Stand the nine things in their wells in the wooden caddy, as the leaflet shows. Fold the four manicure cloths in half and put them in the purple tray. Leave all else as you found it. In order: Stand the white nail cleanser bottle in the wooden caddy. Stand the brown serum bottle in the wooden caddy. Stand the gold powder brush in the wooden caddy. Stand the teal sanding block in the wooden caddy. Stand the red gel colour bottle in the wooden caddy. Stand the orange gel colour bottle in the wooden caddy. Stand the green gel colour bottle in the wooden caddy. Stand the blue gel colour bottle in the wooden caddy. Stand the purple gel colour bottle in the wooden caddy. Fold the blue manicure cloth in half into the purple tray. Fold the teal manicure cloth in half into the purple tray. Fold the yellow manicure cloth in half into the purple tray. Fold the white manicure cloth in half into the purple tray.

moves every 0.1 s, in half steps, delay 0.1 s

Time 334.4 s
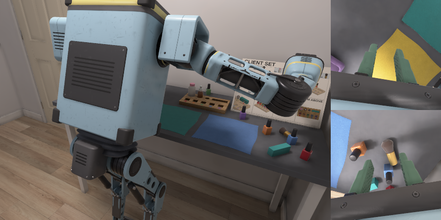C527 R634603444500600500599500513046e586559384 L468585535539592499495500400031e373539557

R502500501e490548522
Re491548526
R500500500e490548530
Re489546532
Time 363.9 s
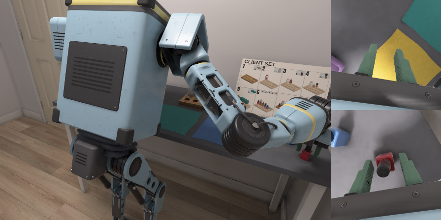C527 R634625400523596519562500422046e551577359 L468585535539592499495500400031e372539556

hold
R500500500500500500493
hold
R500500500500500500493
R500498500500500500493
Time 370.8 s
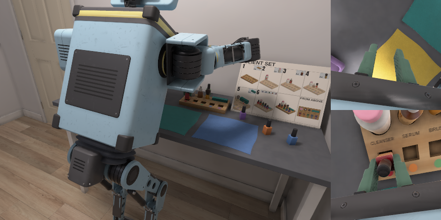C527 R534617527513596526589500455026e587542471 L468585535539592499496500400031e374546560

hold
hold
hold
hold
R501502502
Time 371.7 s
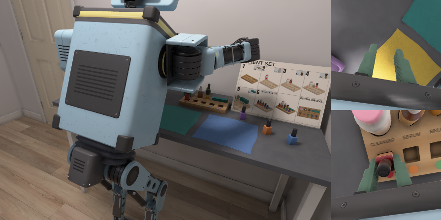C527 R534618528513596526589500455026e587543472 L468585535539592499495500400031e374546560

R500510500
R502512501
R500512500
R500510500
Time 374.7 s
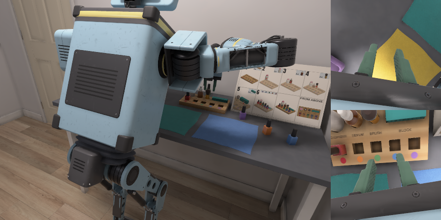C527 R562601506509595528594501467036e600536431 L468585535539592499495500400031e374546559

R575498448500490500500
R571498445501486498500
R568500440499484498500
R563504436498480499500
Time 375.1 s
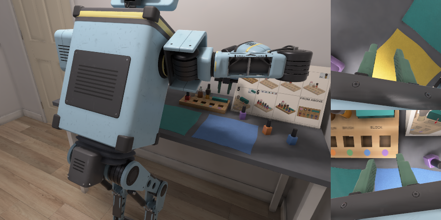C527 R581600492507595529597500477036e598543402 L468585535539592499495500400031e374546559

R558506433500478500500
R556506431500476500500
R555506428500476500500
R555506428501476498500e458524433
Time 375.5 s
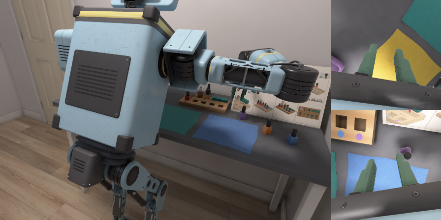C527 R593602477501595530600501495036e589552384 L468585535539592499495500400031e374546559

R555508428501474498500
R555508428498474499500
R555508428498476499500
R551512427500480500500
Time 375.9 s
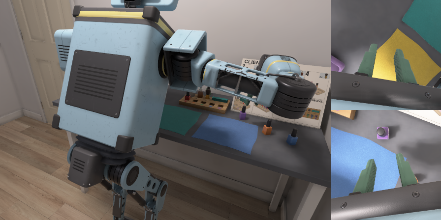C527 R605603461495596529599501513036e581556372 L468585535539592499495500400031e374546559

R548514424501484498500
R542518422501490498500e464512465
R536524423498494499500e469504471
R527522439
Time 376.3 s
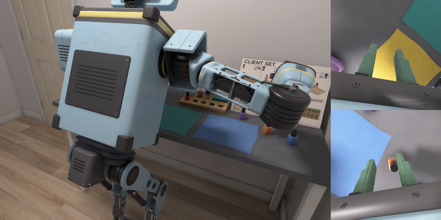C527 R614607446493595529598500522036e575559367 L468585535539592498495500400031e374546559

R517514459
R508508479
hold
R500500500
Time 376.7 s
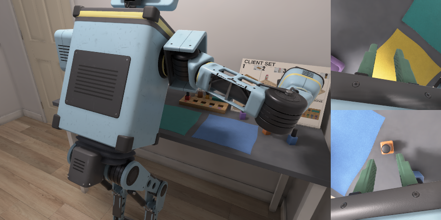C527 R617610438493596529597500522036e571560363 L468585535539592499495500400031e374546560

hold
R500502500500500500506
R501510504500502500500
R499520510500506500500
R498532514500508500500
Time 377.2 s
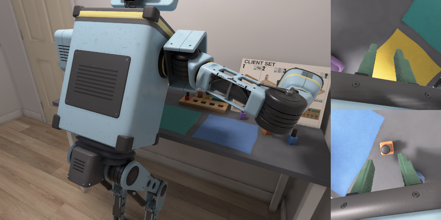C527 R617611438493596529598500521042e571560363 L468585535539592499495500400031e374546560

R498540516500508500500
R498544516500506500500
R498544514502504499500
R500536508
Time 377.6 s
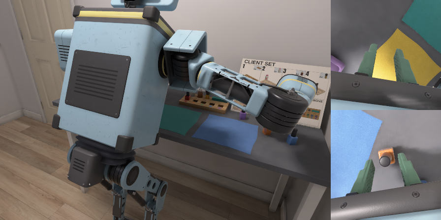C527 R616621442495596529599500516042e573561365 L468585535539592499495500400031e374546560

R499524504500502500500
R499512502
hold
hold
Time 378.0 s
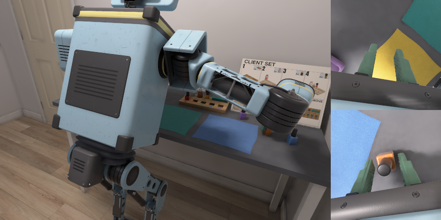C527 R616625443495596529599500515042e573561365 L468585535539592499495500400031e374546560

hold
R500500500500500500493
hold
R500500500500500500493
hold
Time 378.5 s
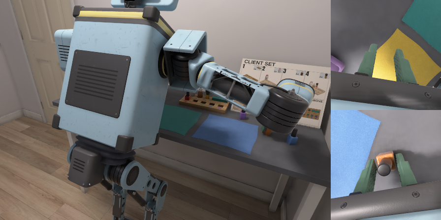C527 R616625443496596529599500515030e573561365 L468585535539592499495500400031e374546560

R500500500500500500493
hold
R500500500500500500493
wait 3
R499478504
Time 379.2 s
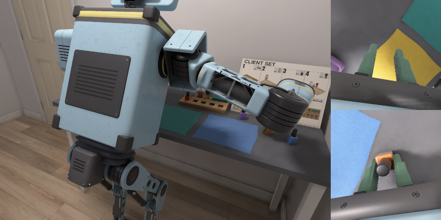C527 R616625443495596529599500515026e573561365 L468585535539592499495500400031e374546560

R498454506
R497430510e504488501
R494416513
R487418525500502500500
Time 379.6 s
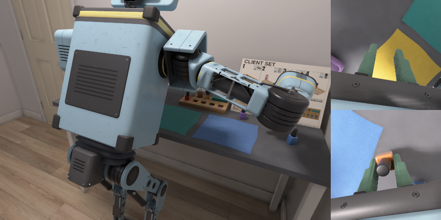C527 R616613444496595529599500515026e573560365 L468585535539592499495500400031e374546560

R477428539500506500500
R464452556499512502500
R454478570499518502500
R450492575500520500500
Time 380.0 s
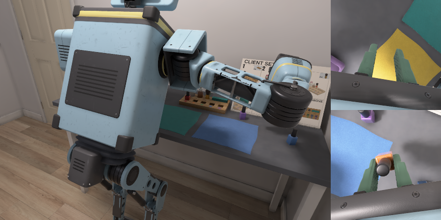C527 R609600454498596529600500508026e577558368 L468585535539592499495500400031e374546559

R448498575500520500500
R448498575500520500500
R448498575500518500500
R448498575502518501500
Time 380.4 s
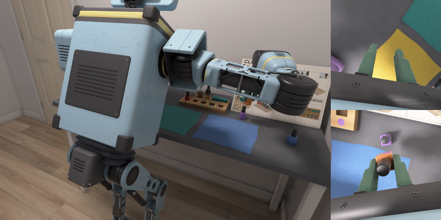C527 R597599473503596529600500491026e588552381 L468585535539592499495500400031e374546560

R448500575502520501500
R447500572499520502500
R445502572499520502500
R440506566500518500500e529468591
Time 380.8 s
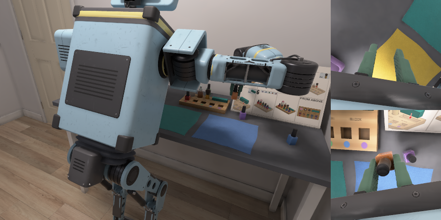C527 R587599488506596528598500478026e595547394 L468585535539592499495500400031e374546560

R435510561500516500500e524476592 Le502504501
R431512556502514501500
R427512555502514501500
R427516553500512500500 L500502500498500499500
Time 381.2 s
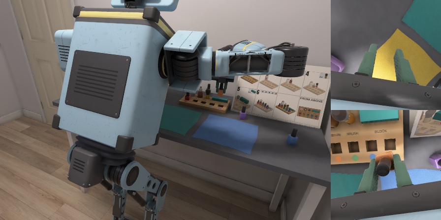C527 R572602501510596528594500467026e600540415 L468585535539592499495500400031e374546560

R428516551500512500500
R428520551500512500500 L500500500
R430524549500512500500
R437538547500510500500
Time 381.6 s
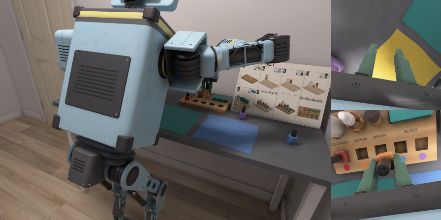C527 R554607514513596526590499457026e598535445 L468585535539592498496500400031e374547560

R445548541
R460546531501502502500
R476534518
R490520508
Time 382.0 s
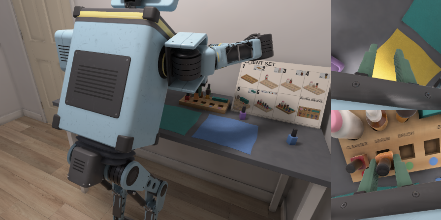C527 R545616521513596526589500454026e593538460 L468585535539592498496500400031e374547560

hold
R500500500
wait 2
R500502500
R500504500
R502506501
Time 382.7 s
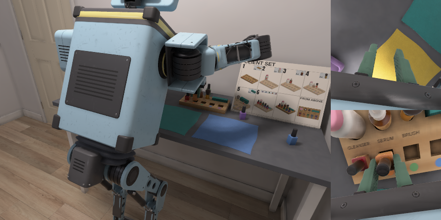C527 R544617522513596526589500455026e593538461 L468585535539592498496500400031e374547560

R501508502
R499510502
R500510500
R500510500
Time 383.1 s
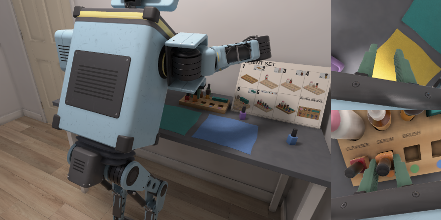C527 R545619522513596526589500455026e593539461 L468585535539592498496500400031e374547560

R500508500
R500508500
R500510500
R500508500
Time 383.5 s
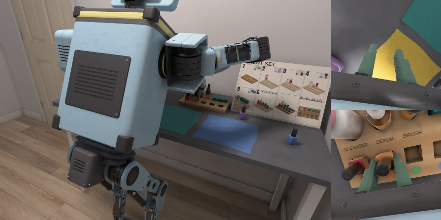C527 R545621522513596526589500455026e593541462 L468585535539592498496500400031e374547560

R500506500
hold
hold
hold
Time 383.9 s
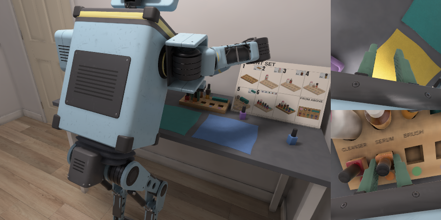C527 R545622522513596526589500455026e593541462 L468585535539592498496500400031e374547560

R500498500500500500510
hold
R500498500
hold
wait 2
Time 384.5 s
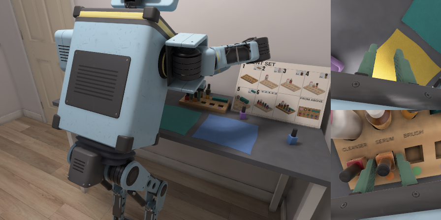C527 R545622522513596526589500455036e593541462 L468585535539592498496500400031e374547560

hold
R499480498
R499456496
R497434495e505468483
R499422498e503466482
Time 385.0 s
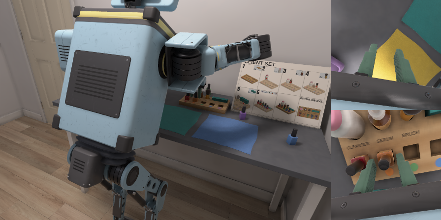C527 R544616521513596526589500455036e593538461 L468585535539592498495500400031e374547560

R508422510501500498500
R520432526
R534452549
R546476565502500499500
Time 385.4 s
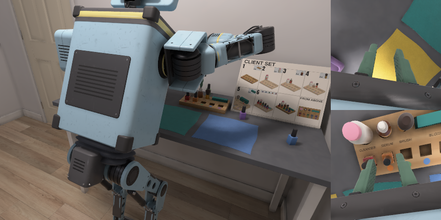C527 R548599527514595527589500455036e593529458 L468585535539592498496500400031e374546559

R551490572e493502517
R551496572e492508523
R549502572502500499500e491512526
R547512569e488514530
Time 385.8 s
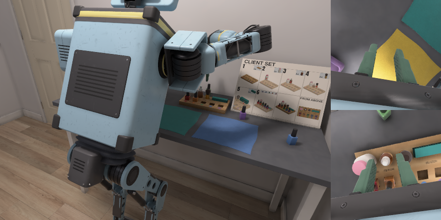C527 R559598542514595528589500455036e591530462 L468585535539592498496500400031e374546560

R546526567e487522532
R543538562
R532534550
R522524533
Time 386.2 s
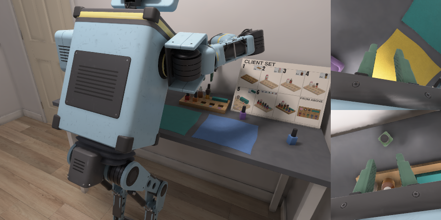C527 R568603554514595528589500455036e588534468 L468585535539592498496500400031e374547560

R510512515
hold
hold
R500500500
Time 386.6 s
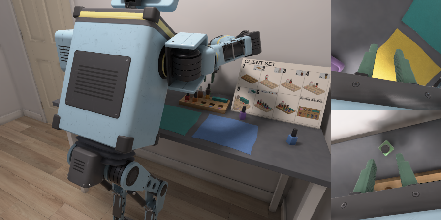C527 R570606558514595528589500455036e587536471 L468585535539592498495500400031e374547560

R499502502502500501496
R501510504
R505518505
R506528510
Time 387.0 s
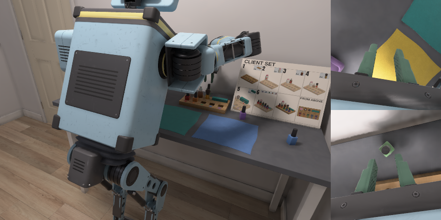C527 R570607558514595529589501455032e587536471 L468585535539592498496500400031e374547560

R506536514e495528511
R506540514e494542513
R507538512e498556506
R504532509e499556502
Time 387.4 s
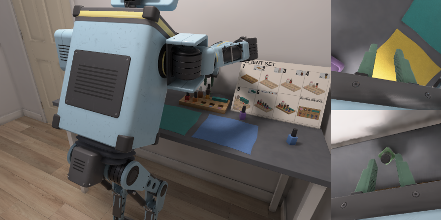C527 R571616561514595529589501455032e586545474 L468585535539592498495500400031e374546559

R503522505e501542498
R501508502e501518498
R502504501e501506498
hold
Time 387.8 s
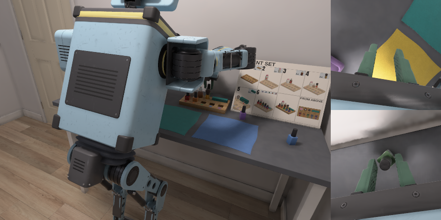C527 R572619562514595529589500455032e586551474 L468585535539592498496500400031e374546560

hold
R500500500500500500493
hold
hold
R500500500500500500493
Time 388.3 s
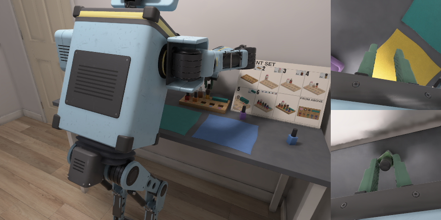C527 R572619562514595529589500455025e586551474 L468585535539592498496500400031e374546560

hold
R498500499500500500493
hold
R500500500500500500493
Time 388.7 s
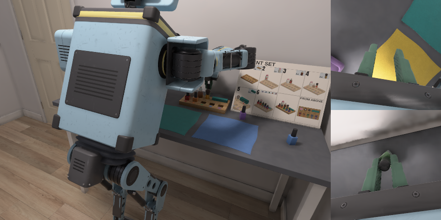C527 R572619562514595529589500455017e586551474 L468585535539592498496500400031e374547560

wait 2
R501484498e499482502
R499466496e502462499
R498446493e503444497
R497438489498500499500e505448491
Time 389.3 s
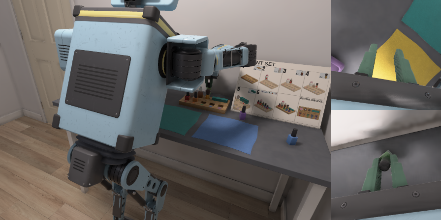C527 R572615562514594529589501455017e586547473 L468585535539592498495500400031e374546559

R498428491e502452492
R499434489e503462490
R495434482500504500500e507466481
R490444470500510500500
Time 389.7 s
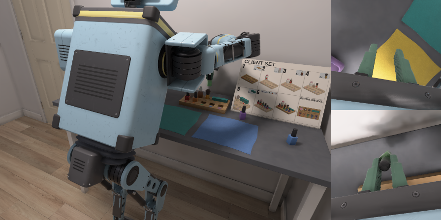C527 R571599559515595529589500454017e587535470 L468585535539592498495500400031e374546559

R484460454500516500500
R481480441500520500500
R479494434500524500500
R477498432498526499500e514496471
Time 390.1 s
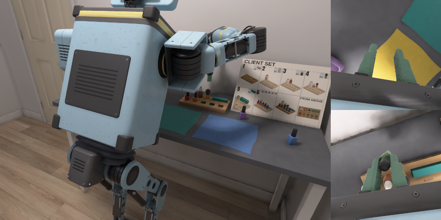C527 R567592548518594527582500443017e590530463 L468585535539592498496500400031e374546559

R475498433498526499500
R475498433498526501500
R477496433499526502500
R477500433500524500500
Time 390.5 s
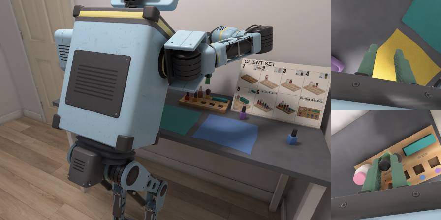C527 R563591535523595523571500430017e592529459 L468585535539592498496500400031e374546559

R477508433498524499500e507502483
R477516440498522499500
R483538456500516500500
R491556473499508502500
